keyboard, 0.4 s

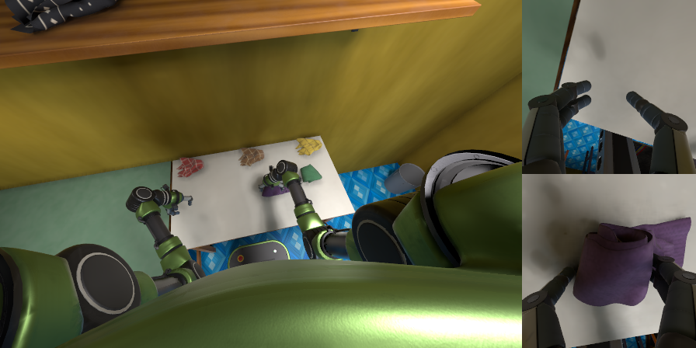R 60 925 376, 5 100 1, 99 -5 11, 100, tips 0 -59 146, 12 58 147, -12 58 147. L -384 839 244, 0 100 0, 85 0 53, 50, tips 0 34 145, 12 -33 146, -12 -33 146. Base. Head -11 63. Camera 945, 0 89 45, 100 0 0

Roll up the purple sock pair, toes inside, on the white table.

R> d1 f3
